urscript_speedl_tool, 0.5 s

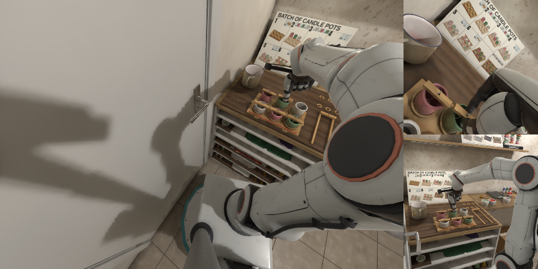R 425 478 509, 18 98 -7, 57 -4 82, 1, tips 22 51 177, 22 84 178, 9 63 92, -15 60 81, -31 59 74. Camera 578, 0 86 51, 100 0 0

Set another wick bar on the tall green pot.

speedl(in_tool([0.001, 0.000, 0.003, 0.00, 0.00, 0.00]), a=5)
rq_move(253)
set_thumb([0.000, -0.015, 0.003])
set_index([-0.002, 0.013, 0.004])
set_middle([0.000, 0.000, 0.000])
set_ring([0.000, 0.000, 0.000])
set_little([0.000, 0.000, 0.000])
